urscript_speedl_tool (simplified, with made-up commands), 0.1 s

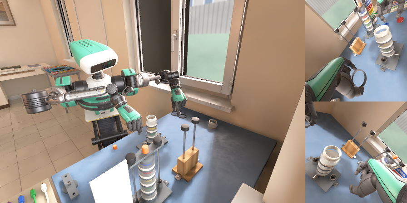R -103 427 621, 1 100 -1, 81 -1 -59, 20, tips 15 22 125, 15 70 126, 6 44 74, -10 40 66, -21 39 59. L 119 435 810, 0 100 0, -20 0 98, 35, tips 15 -13 124, 15 -81 125, 7 -45 63, -10 -42 56, -22 -41 51. Base. Camera 583, -2 41 91, 100 5 0

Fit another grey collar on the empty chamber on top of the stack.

right: speedl(in_tool([-0.231, -0.033, 0.101, 0.03, 0.01, 0.14]), a=5)
right: rq_move(215)
right: set_thumb([0.000, 0.000, 0.000])
right: set_index([0.001, -0.020, 0.001])
right: set_middle([0.000, 0.000, 0.000])
right: set_ring([0.000, 0.000, 0.000])
right: set_little([0.000, 0.000, 0.000])
left: speedl(in_tool([0.208, -0.098, -0.098, -0.01, 0.04, 0.04]), a=5)
left: rq_move(202)
left: set_thumb([0.000, 0.000, 0.000])
left: set_index([0.000, 0.000, 0.000])
left: set_middle([0.000, 0.000, 0.000])
left: set_ring([0.000, 0.000, 0.000])
left: set_little([0.000, 0.000, 0.000])
set_base([0.000, 0.000, 0.00])
